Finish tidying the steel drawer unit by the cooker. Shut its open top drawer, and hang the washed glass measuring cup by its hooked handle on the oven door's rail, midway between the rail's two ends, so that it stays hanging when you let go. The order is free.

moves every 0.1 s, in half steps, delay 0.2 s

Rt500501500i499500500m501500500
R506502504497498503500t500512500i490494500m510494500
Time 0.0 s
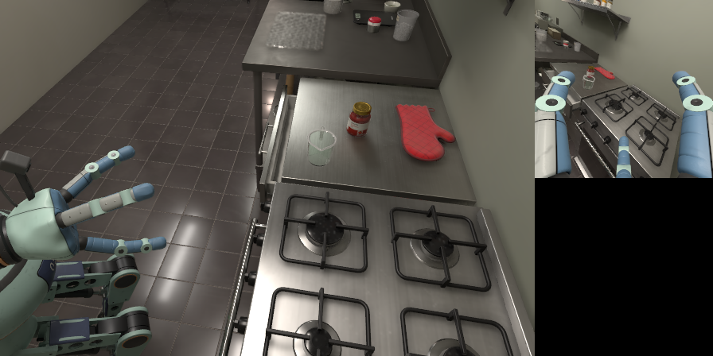C548 R456587324587506549547519414142t500418647i571541647m429541647e382511337

R517504508495494509500
R523508516490492513500t500511499i491495499m509495499
R526516528488492516500t500507499i491495499m509495499
R524520540485492520500t500506500i497498500m503498500
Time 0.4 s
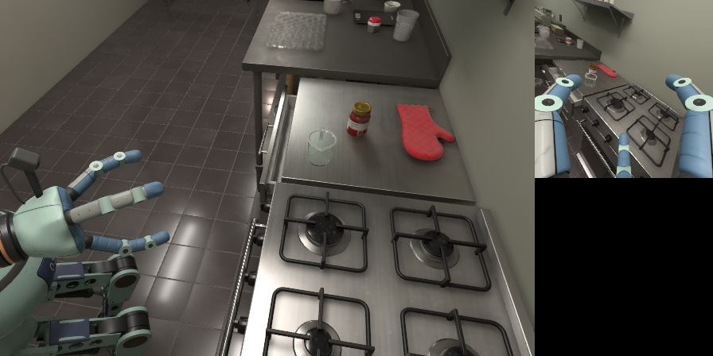C548 R458588325585512551549518415126t500429647i561535647m439535647e382511337

R522524549484494523500t500505500i496497500m504497500
R524528557480496524500t500500501i498499500m502499500
R522534565478496525500t500502502i486492501m514492501
R521538572478496525500t500501500i498499500m502499500
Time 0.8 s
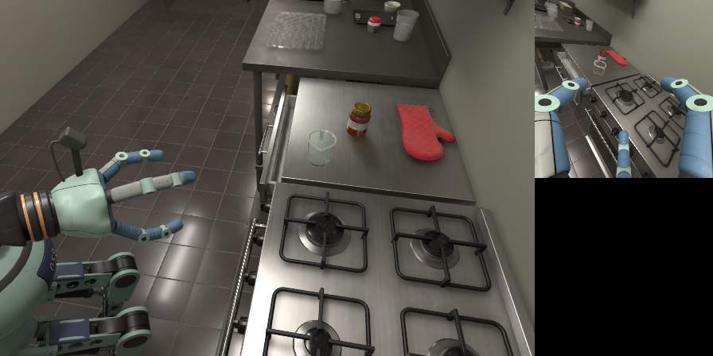C548 R463594335579531553551516416112t500436647i556532647m444532647e378510344

R521540576478498525500i496498500m504498500
R518542580478498523500t500502498i504503499m496503499
R517546582478498523500t500501500
R516550585478500523500t500501500
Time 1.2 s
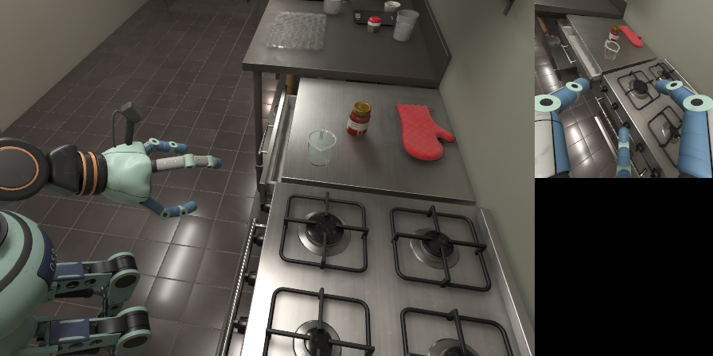C548 R468603351570553548551511414102t500437647i550529647m450529647e372508350

R516552585477500521500
R514556586476502520500i501500500m499500500
R512560586477502517500
R510562585480502513500
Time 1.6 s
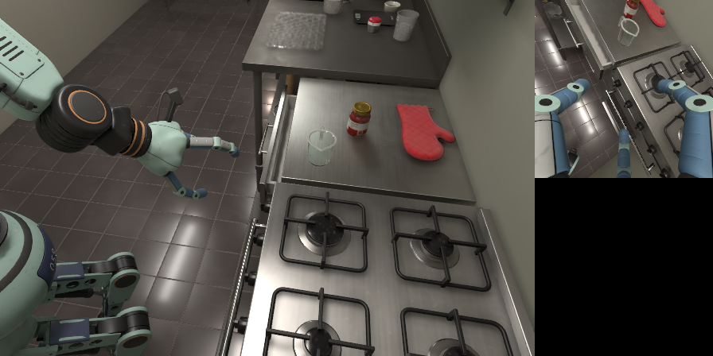C548 R471615369559572537550504413106t500439647i552531646m448531646e372508351

R507566584481502511500
R506558572484502507500
R502544554488502503500
R502536543492500501500
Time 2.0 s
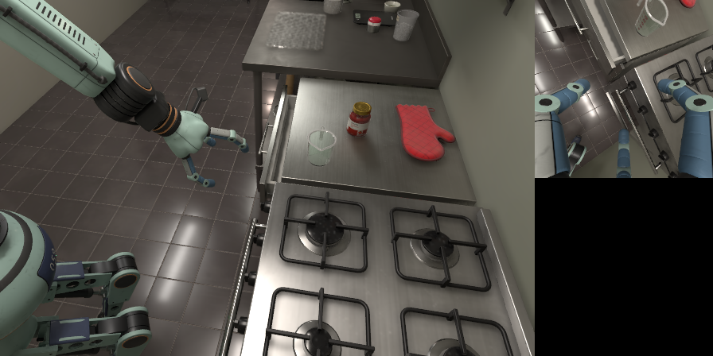C548 R473630387552582523548494413106t500439647i553530646m447530646e384512355

R503536540493500499500
R502550549490502498500
R502566563489502496500
R503576571489500494500
